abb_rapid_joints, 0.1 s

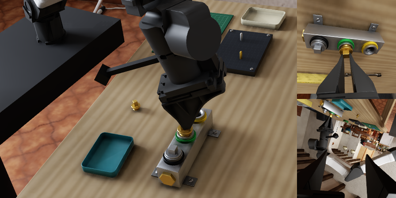R joints 41 -82 164 22 74 -18, 203 -134 167, 53 81 -25, -85 48 -24, 75. L joints 20 44 63 60 105 43, 518 151 74, 30 16 -94, -43 90 1, 11. Camera 871 -354 606, -51 61 -61, 82 56 -12
T_ROB_R: MoveAbsJ [40.6,-81.5,164.2,22.2,74.2,-18.4], vmax, fine, tool0;
T_ROB_R: g_MoveTo 75.0;
T_ROB_L: MoveAbsJ [19.7,43.5,62.8,59.8,104.5,42.9], vmax, fine, tool0;
T_ROB_L: g_MoveTo 11.2;

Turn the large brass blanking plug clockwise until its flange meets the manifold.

T_ROB_L: MoveAbsJ [19.7,43.3,63.1,59.5,104.5,42.9], vmax, fine, tool0;
T_ROB_L: g_MoveTo 1.2;
